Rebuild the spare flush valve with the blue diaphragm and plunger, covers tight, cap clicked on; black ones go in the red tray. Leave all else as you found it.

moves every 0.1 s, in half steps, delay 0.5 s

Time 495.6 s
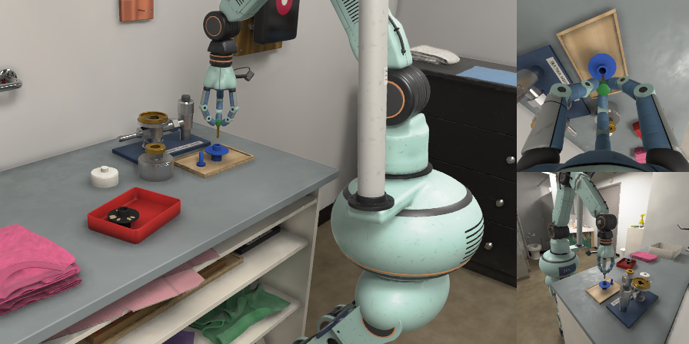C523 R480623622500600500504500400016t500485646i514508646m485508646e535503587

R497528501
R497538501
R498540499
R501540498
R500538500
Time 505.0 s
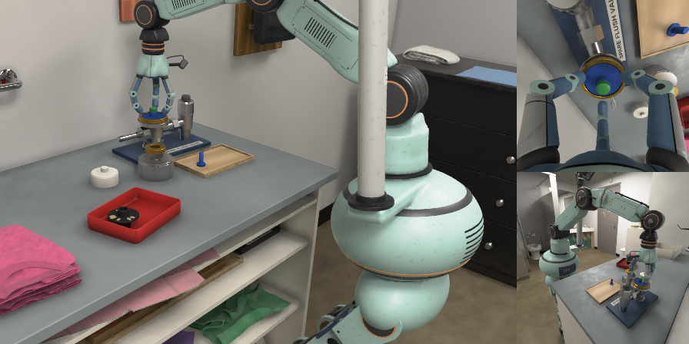C523 R434618633500600500504500400066t500460647i536521647m464521647e508532594

R521524396t500508499
R519518406
R517516421t500501500
R513520436
R508526460t500499500
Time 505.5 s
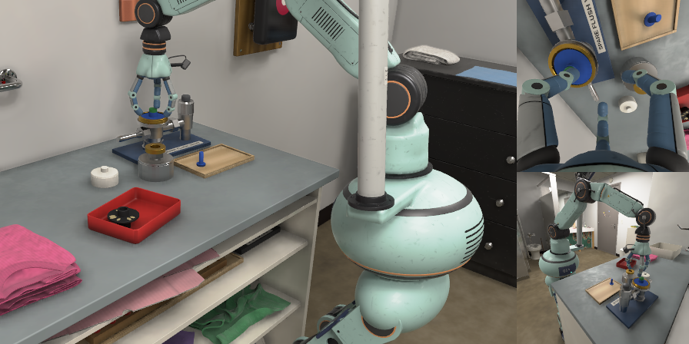C523 R438618614500600501504501400065t500459647i534520647m465520647e512521585

R503530486
R501520498
R500508500
hold
hold
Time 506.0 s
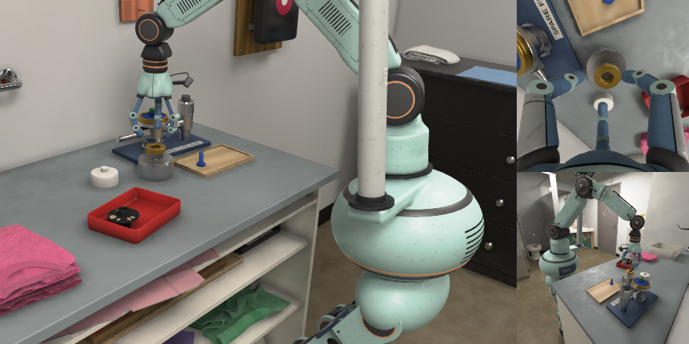C523 R442623594500600500504500400063t500461647i534520647m465520647e514516577

hold
R498512499
R497524497
R499530497
R501528498
R500516500
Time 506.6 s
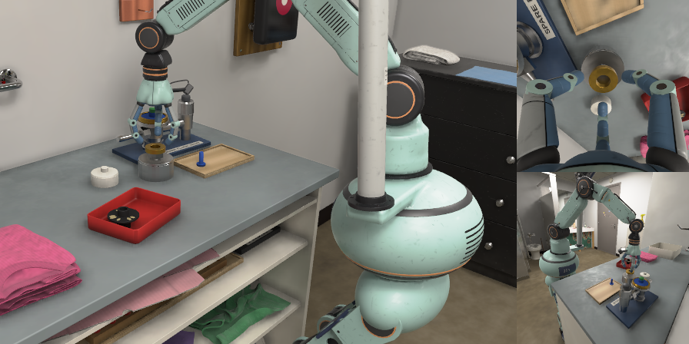C523 R442626594500600500504500400064t500460646i534520647m465520647e513517578

hold
R500500500
Rt500506500i494497500m506497500
Rt500512500i489494500m511494500
Rt500512500i489494500m511494500
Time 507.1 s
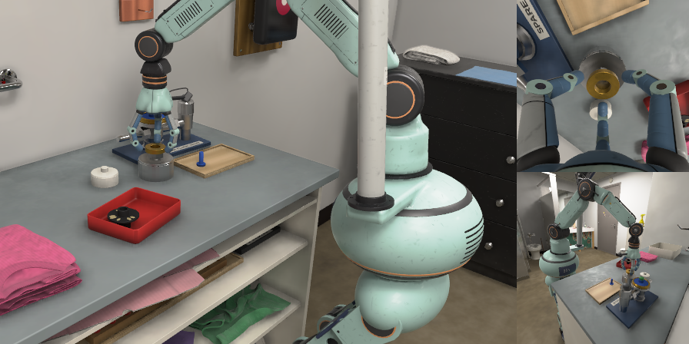C523 R441632593500600500504500400064t500460646i534520647m465520647e510520578

Rt500501500i497498499m503498499
Rt500502498i495496497m504498497
Rt500506497i491494495m509495496
Rt500508497i490494496m510495496
Rm509495497
hold
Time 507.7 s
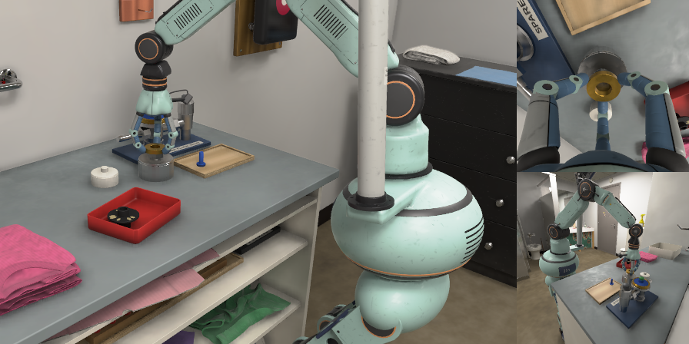C523 R441632593500600500504500400046t500469647i527516647m473516647e510520578

hold
R500484500
R498466504
R495448524
R492440546
R488436562
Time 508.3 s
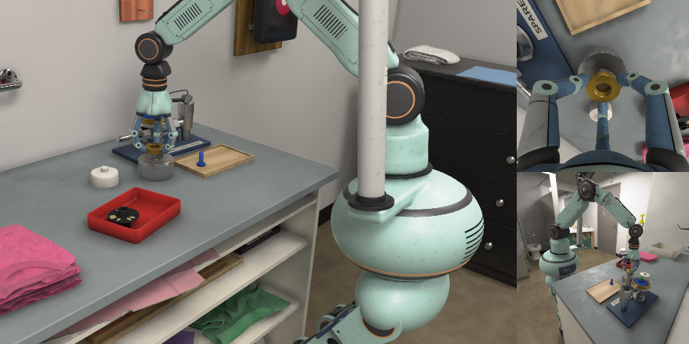C523 R441633593500600500504500400045t500469646i526515646m474515646e510520578

R487440570
R485456574
R484472578
R481484585
R480490591
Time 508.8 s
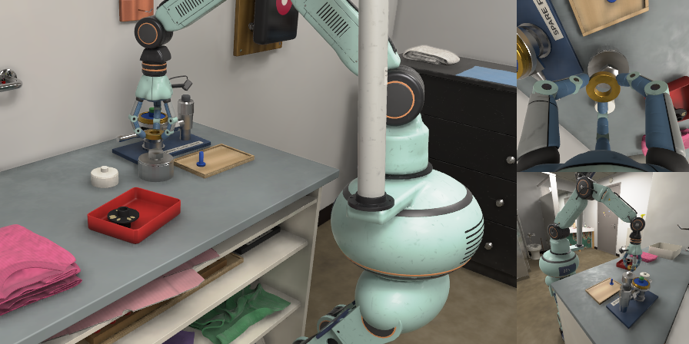C523 R440621600500600500504500400045t500469646i526515646m474515646e514517580

R484496582
R489502565
R494514536
R497524514
R499518502
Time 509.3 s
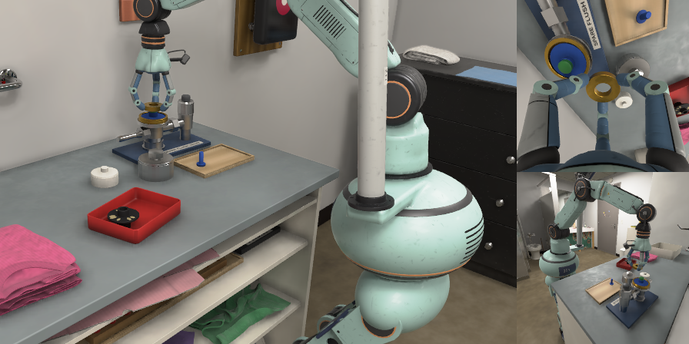C523 R436612622500600500504500400045t500469646i526515646m474515646e511525590

R500506500
R500500500
hold
hold
R500502500
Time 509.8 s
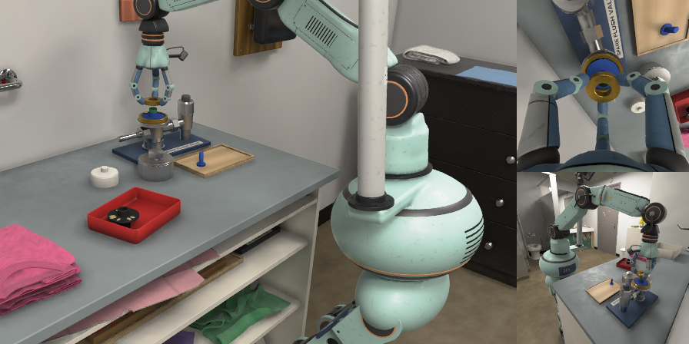C523 R434615633500600500504500400045t500469646i526515646m474515646e508532595

R502506501
R501508503
R499510502
R500510500
R501510498
R500510500
R500512500
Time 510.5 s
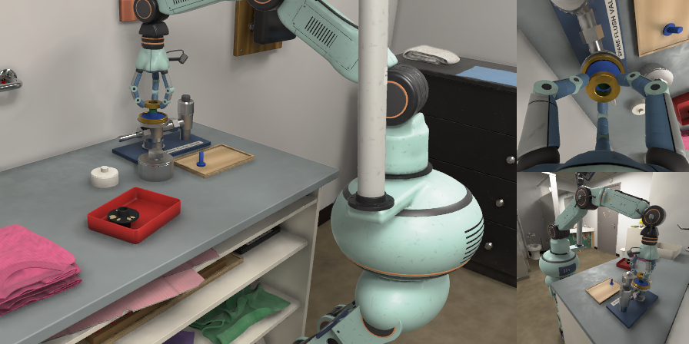C523 R434616634500600500504500400045t500469646i526515646m474515646e508532595

R500512500
R500510500
R500498500
hold
hold
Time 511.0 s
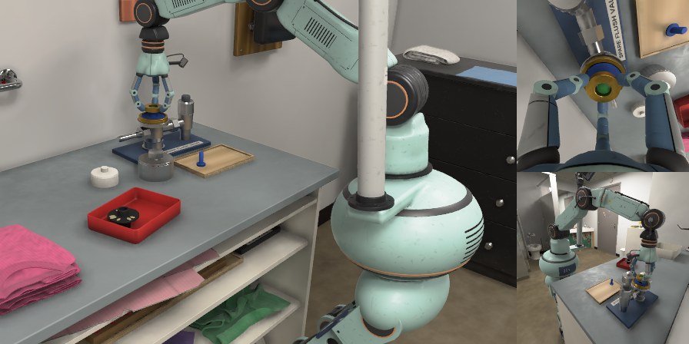C523 R434619634500600500504500400045t500469646i526515646m474515646e508533595

hold
hold
hold
R500496500
hold
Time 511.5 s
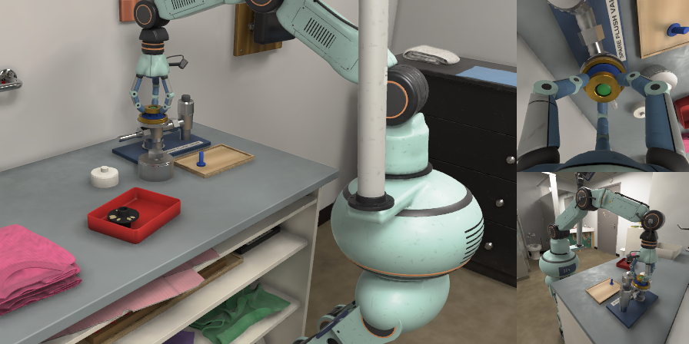C523 R433619634500600500504500400045t500469646i526515646m474515646e507534595

R500496500i491496497m508495497
hold
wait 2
R500502500
R500506500
R500510500
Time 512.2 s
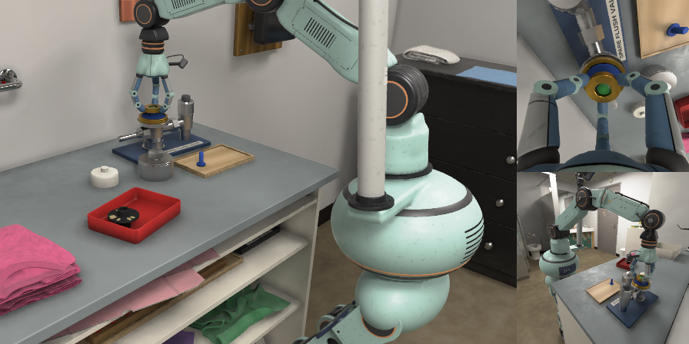C523 R433619634500600500504500400045t500469646i526515646m473515646e508533595

R502510501
R500498500
hold
hold
hold
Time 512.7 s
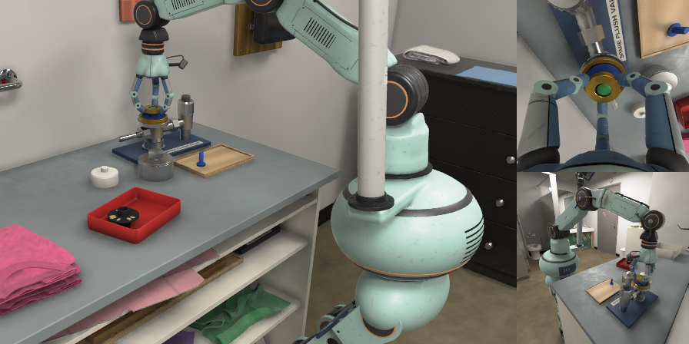C523 R433620634500600500504500400045t500469646i526515646m473514646e507534595

hold
hold
R500500500500510500500
R497502501500522500500
R498502499500528500500
R501500498500526500500
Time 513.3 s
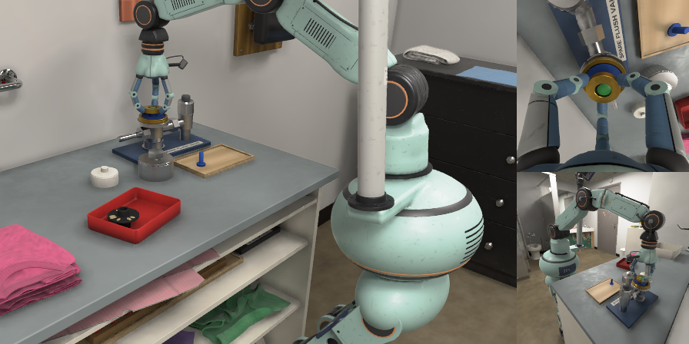C523 R433620634500600500504500400045t500469646i526515646m473514646e507534595

R503500499500526500500
R503502499500526500500
R503502499500528500500
R502500501500526500500t500507498m509496498
R500498504500526500500
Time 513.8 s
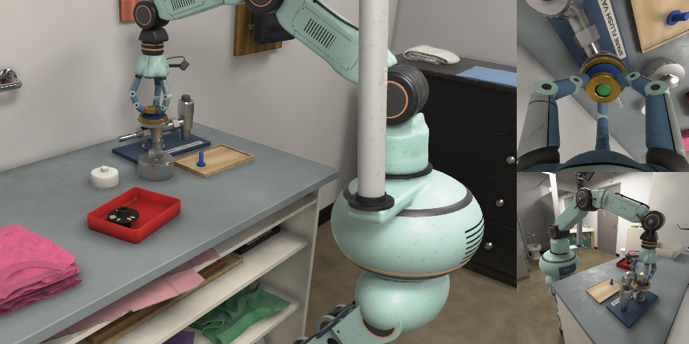C523 R433620634500600500488500401045t500469646i526515646m473515646e507534595

R500498504500526500500
R498500504500526500500
R497500501500526500500
R498500499501526498500
R498498499501524498500
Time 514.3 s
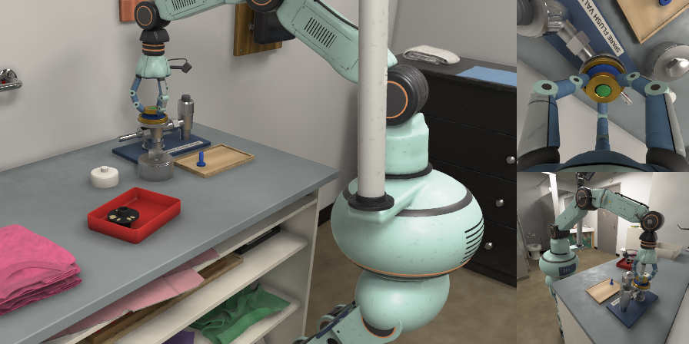C523 R434620634500600500461500408045t500470646i526515646m473515646e508533595

R498498499500516500500
hold
R500500500
hold
hold
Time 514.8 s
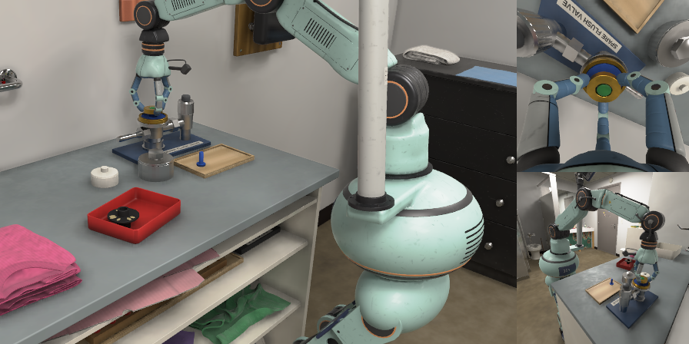C523 R434620634500600500442500418045t500470646i527515646m474516646e507534595

R500504500
R500508500
R500510500
R498510499i490496497m508494497
hold
R499502502
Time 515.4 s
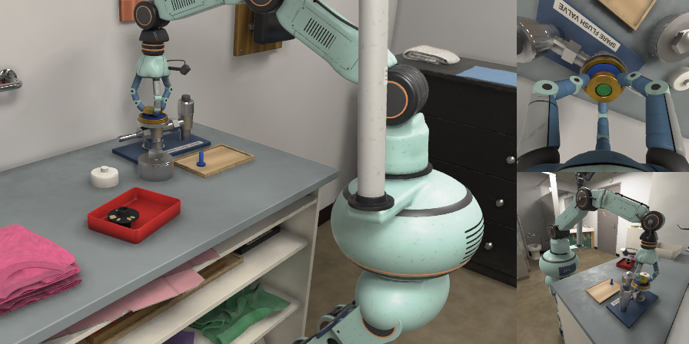C523 R434620634500600500438500421045t500470646i527515646m474516646e507534595

R499500502
hold
Rt500505499i492496498m507496498
Rt500502499i497499499m502499499
R499498502t500499500i501501500m499500500
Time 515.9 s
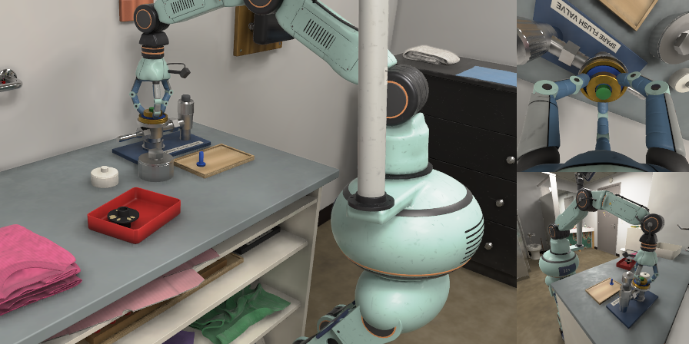C523 R434622634500600500438500421045t500470646i527516646m474515646e507535595

Rt500497500i502502500m497501500
Rt500496500i503502500m497502500
hold
Rm497501500
Rm498501500
hold
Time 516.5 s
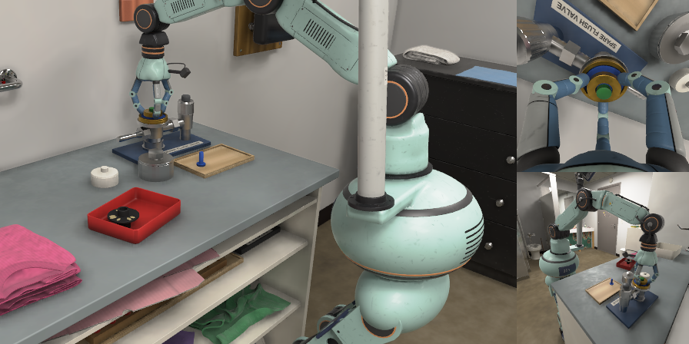C523 R433622634500600500438500421049t500468646i529517646m472516646e507534595

hold
R500484500t500489501i510505500m489506500
R499468497t500488501m487508500
R496458490m491505500
R492460477t500496500i504502500m497502500
R483474452
R475492429
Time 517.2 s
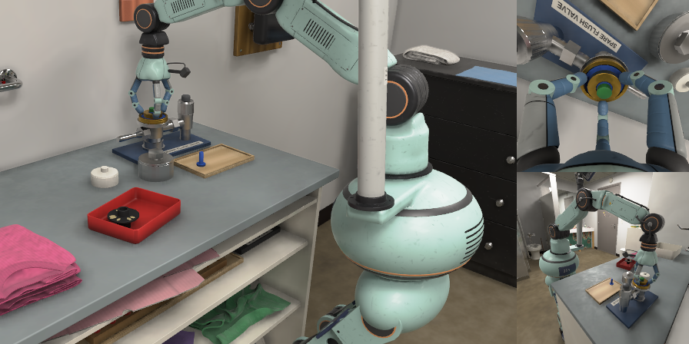C523 R434622634500600500438500421056t500465646i531518646m469518646e507534595

R470500414
R467504407
R467514407
R467524411
R469534412
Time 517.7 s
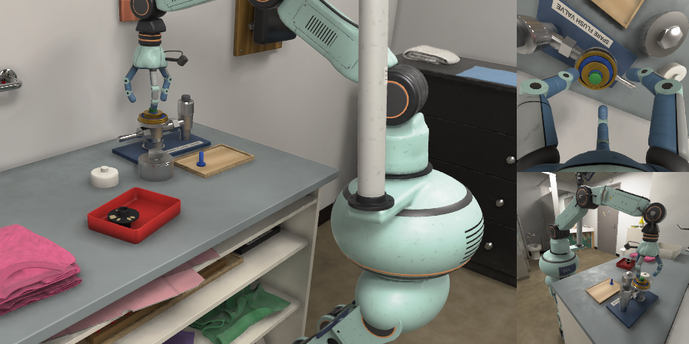C523 R431613628500600500438500421079t500453647i540523646m458524646e508531592

R470542414
R471548417
R471550421
R475552429
R478550442
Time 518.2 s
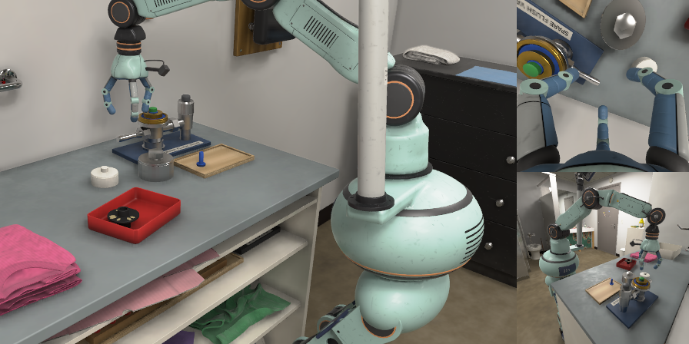C523 R422616602500600500438500421079t500453647i541523646m458524646e502532579

R486544464
R494536487m501499500
R500520500
hold
hold
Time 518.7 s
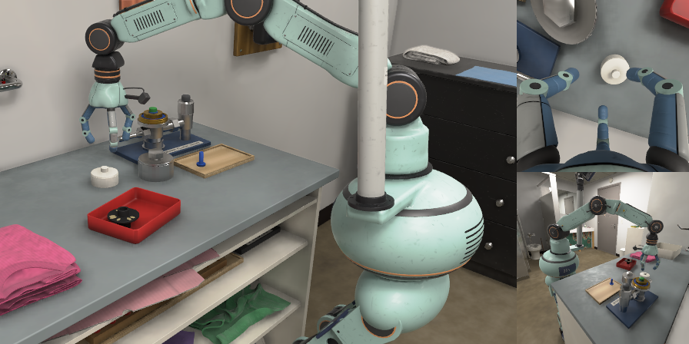C523 R414630581500600500438500421079t500453647i541523646m458524646e495541570

hold
hold
R500510500
R498524499
R499534497
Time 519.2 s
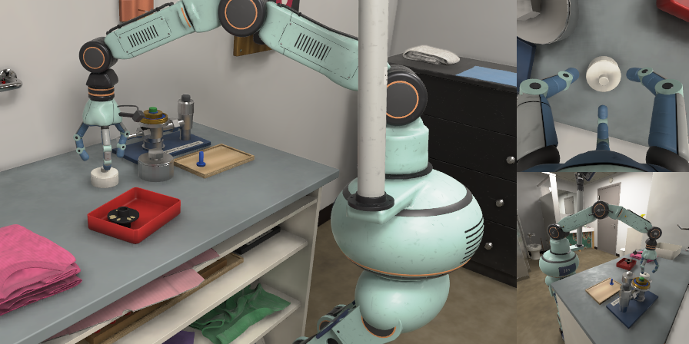C523 R413636578500600500438500421078t500453647i541523646m459524646e494543570

R501538498
R500536500
R499528502
R500516500
hold
hold
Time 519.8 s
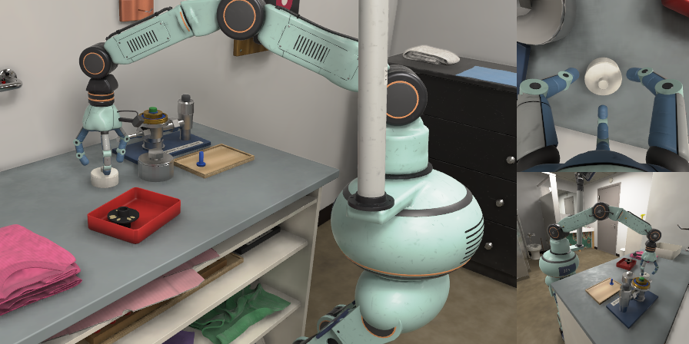C523 R413641578500600500438500421078t500453647i541523646m459524646e493547570

Rt500506500i495497500m505497500
Rt500512500i490494500m510494500
Rt500512500i490494500m510494500
Rt500507500i494497500
Rt500503499i495497499m504498499
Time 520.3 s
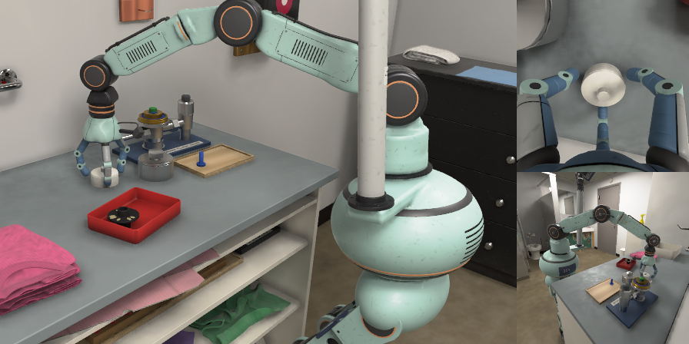C523 R413646578500600500438500421078t500453647i541523646m459524646e492549570

Rt500507498i490493497m509495497
Rt500510497i486491496m513492496
Rm513493496
Rm512493497
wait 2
R500482500
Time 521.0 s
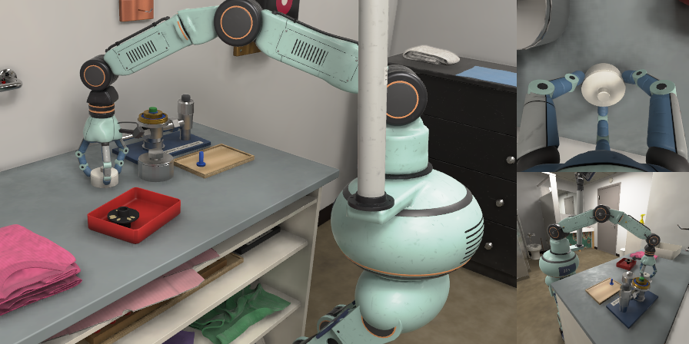C523 R413646578500600500438500421061t500462647i534519647m467519646e492549570

R501464503
R507448516
R512438533
R518426551
R522424563
R526428573
R530438579
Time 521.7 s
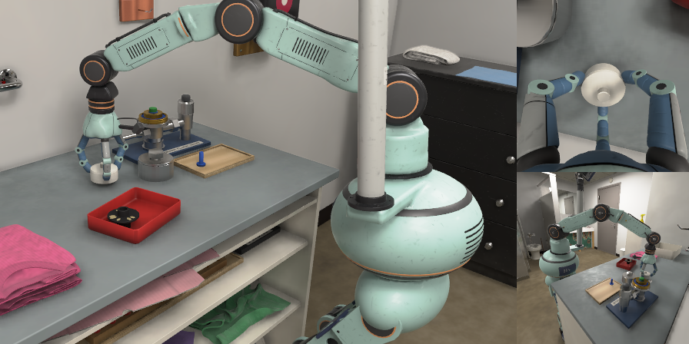C523 R413643578500600500438500421060t500462647i534519647m467519646e493547570

R530442586
R531446588
R534456592
R535464594
R533476595
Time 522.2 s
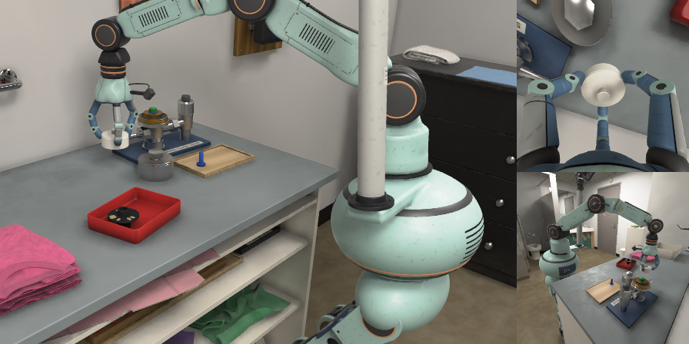C523 R419622594499600500438499421060t500462647i534519647m467519646e501533578

R533488595
R528508574
R519526549
R509536525
R503538510i487491496m512494497
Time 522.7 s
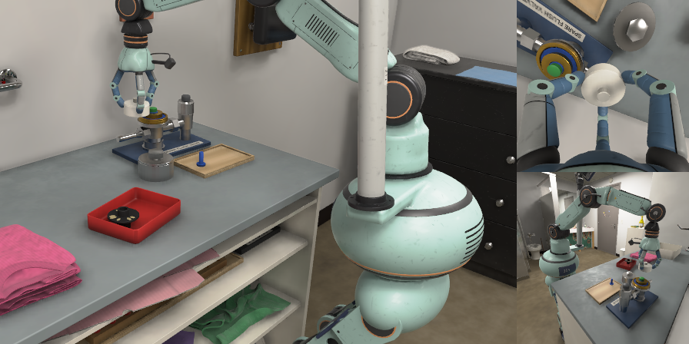C523 R428610619500600500438500421060t500462647i534519647m467519646e507529589

R500524500
hold
hold
hold
hold
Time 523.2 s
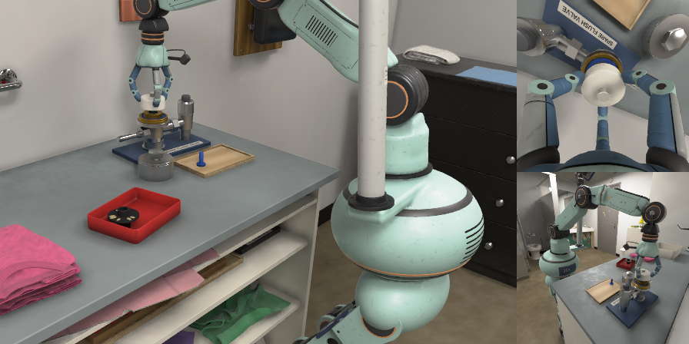C523 R434615634500600500438500421060t500462647i534519647m467519646e508532595

R500502500
R500506500
R500508500
R500508500
R500508500
R500510500
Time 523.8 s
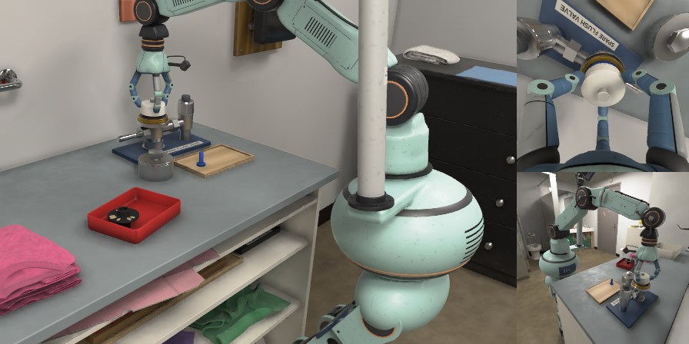C523 R434617633500600500438500421060t500462647i534519646m467519646e508533595

R500508500
hold
R500500500
hold
hold
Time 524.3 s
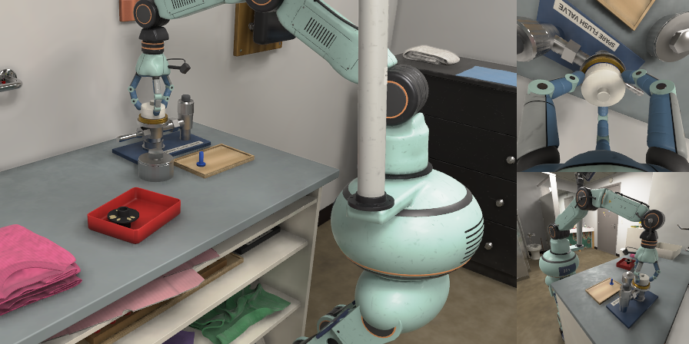C523 R433619634500600500438500421060t500462646i534519646m467519646e507533595

hold
hold
hold
Rt500506498i493495498m506496498
Rt500501500i499499500m501500500
Rt500498500i502501500m498501500
Rt500496500i503502500m497502500
Rt500492500i507504500m493504500
Rt500493500
Ri503502500
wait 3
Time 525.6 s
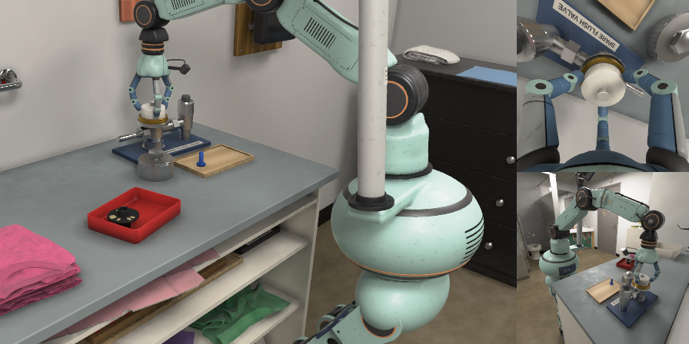C523 R433619634500600500438500421067t500459646i536521647m465520646e507533595

R500484500t500489500i509506500m491505500
R501466498t500488500i511507500m489506500
R501452492500496500500
R504448480500490500500t500496500
R508464460500482500500
R514486439500474500500
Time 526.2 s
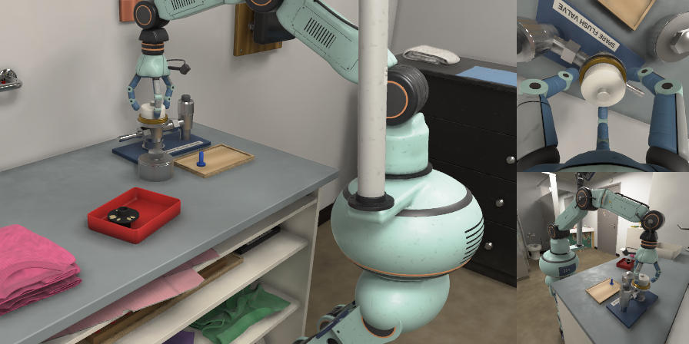C523 R433618634500600500438500421083t500450647i542524647m458525646e508533595

R517498427500468500500
R516500422500464500500
R516504422500464500500
R516512422498466499500
R516532424498466499500
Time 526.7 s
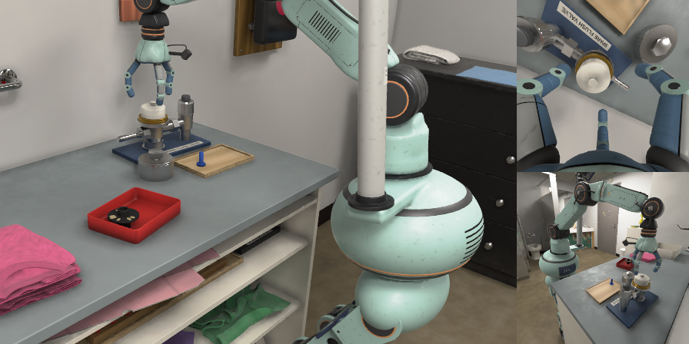C523 R435609625500600500449500414103t500441647i551530647m449529646e511524590

R514554428500468500500
R513570441500474500500
R510572454498480499500
R506560474498488499500
R501544492
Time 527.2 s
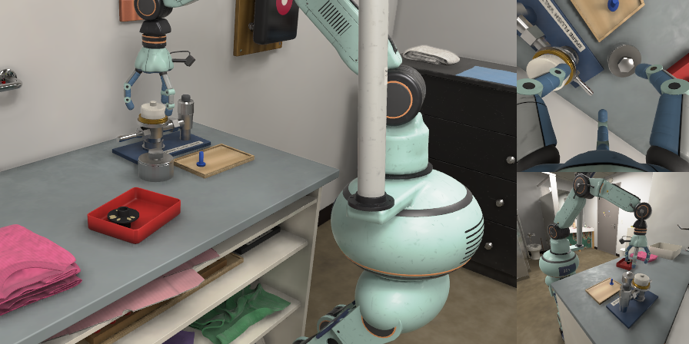C523 R440612604500600500480500402103t500441647i551530647m449529646e516515580

R501522498
hold
R500500500
hold
hold
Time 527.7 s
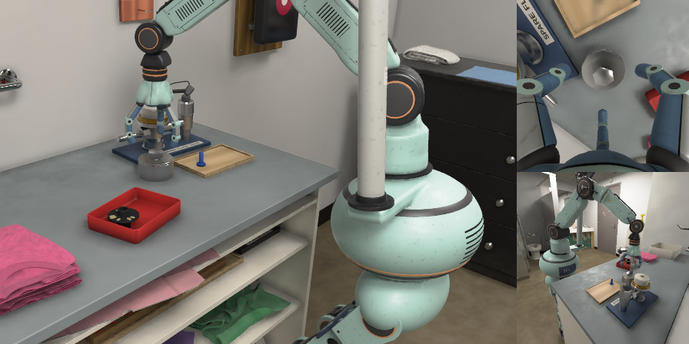C523 R442629594500600500496500400103t500441647i551530647m449529646e512518578

R500514500
R500530500
R500546500
R500556500
R500550500
R500538500
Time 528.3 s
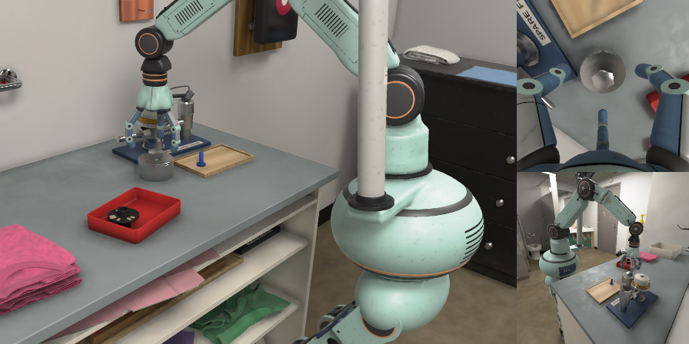C523 R442630594500600500496500400103t500441647i551530647m449529646e512519578

R500518500
hold
R500500500
Rt500509500i495497500m506497500
Rt500515500i490494500m511494500
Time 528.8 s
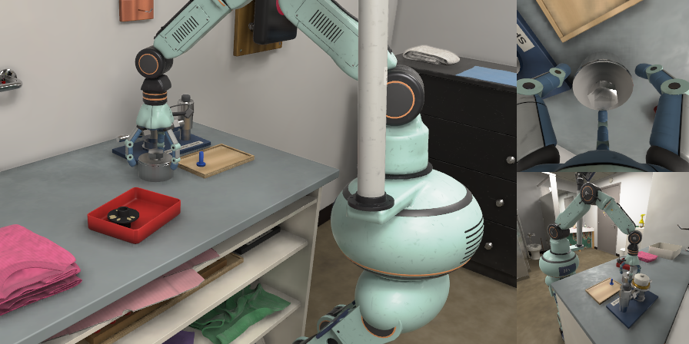C523 R441643594500600500496500400103t500441647i551530647m449529646e507525579

Rt500512500i490494500m511494500
Rt500497500i495497500m501500500
Rt500498500i496497500m505497500
Rt500506499i488493499m513492499
Rt500514498i480489496m521488496
hold
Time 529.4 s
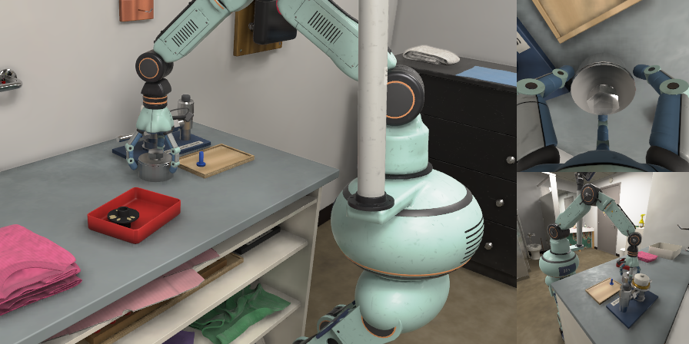C523 R442644594500600500496500400087t500450647i545526647m456526646e506526579

Ri481490497
Rt500512499
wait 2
R500482500
R500462500
R498434504500498500500
R497410512500494500500
R495400528500488500500
R492400542500482500500
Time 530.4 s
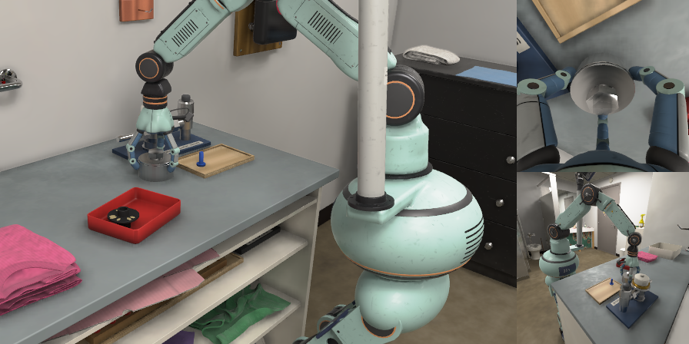C523 R442644594500600500496500400083t500449647i543524646m458524646e507525579

R489404547500478500500
R488406551500476500500
R489424560500472500500
R485448569500470500500
R484474578500466500500
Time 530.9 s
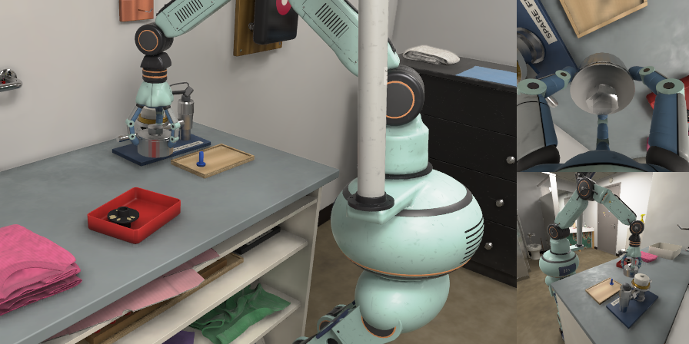C523 R441623598500600500502500400083t500449647i543524646m458524646e514517579

R484494578500464500500
R484502578500466500500
R483506573502468501500
R488526556502476501500
R494548532501484503500
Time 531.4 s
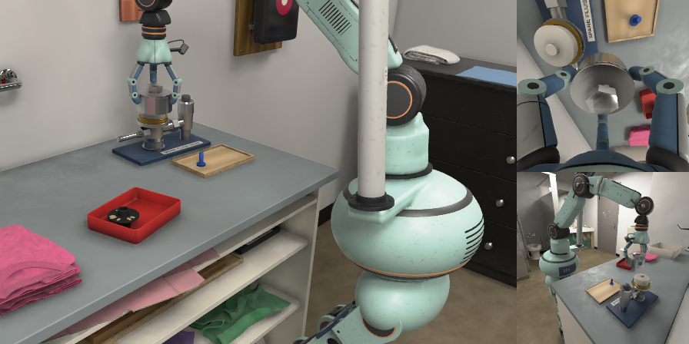C523 R437603614500600500527500404083t500449647i543524646m458524646e515519585

R498552516
R500538504
R501522498
R501506498500500500500
hold
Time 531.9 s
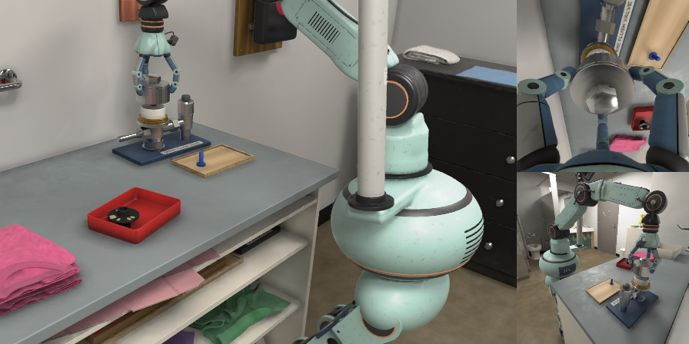C523 R434607632501600500553499415083t500449647i543524647m458524646e509530594

hold
hold
R501502498
R501508498
R501510498
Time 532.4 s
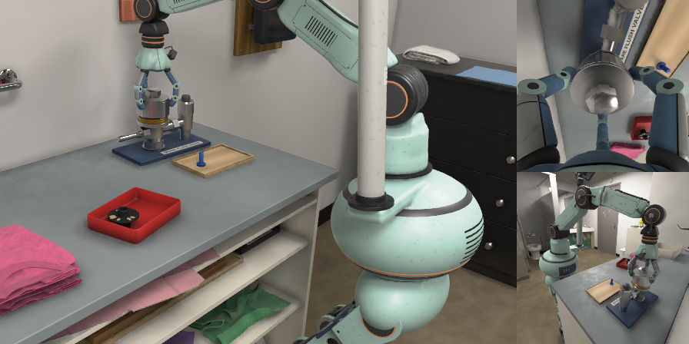C523 R434615633500600500555500416083t500449647i543524647m458524646e508532595

R501510498500502500500
R500506500500506500500
R497504501500512500500
R497502501500518500500i481492497
R498504499500522500500
R499504497500524500500
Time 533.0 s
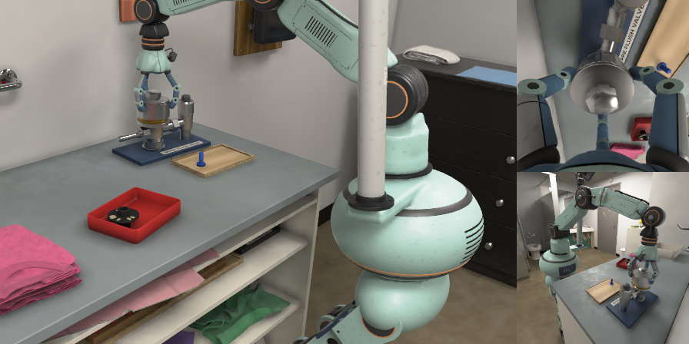C523 R434617633500600500555500416083t500449647i543524647m458524646e508532595

R499504497500526500500
R501504498500528500500
R503504499500532500500
R502504501498534499500
R501502503498536499500
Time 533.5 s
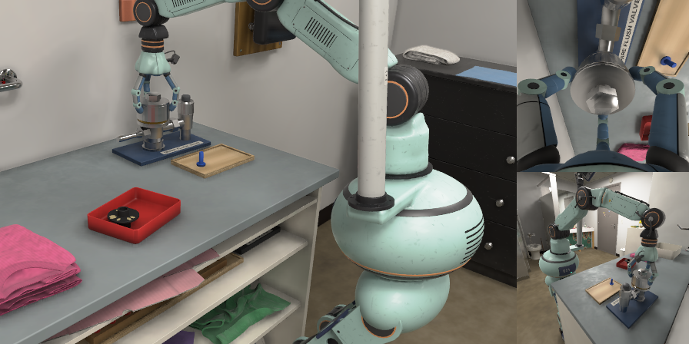C523 R433618633500600500541500409083t500449647i543524646m458524646e508533595

R499504502500538500500
R498504499500544500500
R498502499500568500500
R498504499500594500500
R497504501500606500500
